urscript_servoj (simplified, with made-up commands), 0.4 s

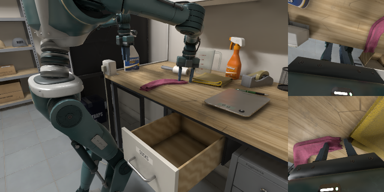R joints 73 27 -94 66 86 -74 -10, 542 -169 819, -6 6 -100, 75 -65 -9, 49. L joints 73 36 -85 123 -104 93 -93, 342 96 926, 1 0 -100, 1 -100 0, 24. Torso joints 420. Base. Camera -185 -761 1105, 56 74 -38, 79 -61 -3
right: servoj([1.2820, 0.4720, -1.6353, 1.1437, 1.5027, -1.2970, -0.1792])
right: rq_move(141)
left: servoj([1.2782, 0.6244, -1.4823, 2.1510, -1.8226, 1.6271, -1.6191])
left: rq_move(199)
set_torso([0.420])
set_base([0.000, 0.000, 0.0000])

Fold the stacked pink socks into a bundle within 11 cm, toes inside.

right: servoj([1.2620, 0.4722, -1.6397, 1.1625, 1.4821, -1.2729, -0.1552])
right: rq_move(189)
left: servoj([1.2783, 0.6239, -1.4821, 2.1485, -1.8217, 1.6269, -1.6210])
set_base([0.000, 0.000, -0.0004])
